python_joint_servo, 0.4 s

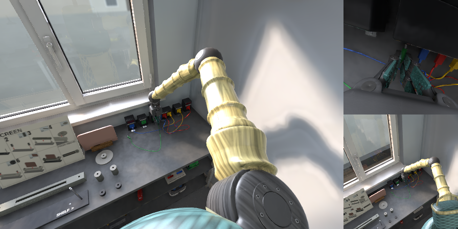R joints 107 47 26 77 -59 -45 28, 785 -554 54, 0 0 -100, -29 -96 0, 9. Torso joints 748. Camera 111 -60 845, 54 -53 -66, -70 -72 0
arm.servo_j([1.868, 0.812, 0.446, 1.350, -1.029, -0.786, 0.487])
arm.gripper.move(0.009)
torso.move(0.748)

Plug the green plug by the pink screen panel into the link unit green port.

arm.servo_j([1.857, 0.806, 0.455, 1.329, -1.018, -0.792, 0.473])
arm.gripper.move(0.000)
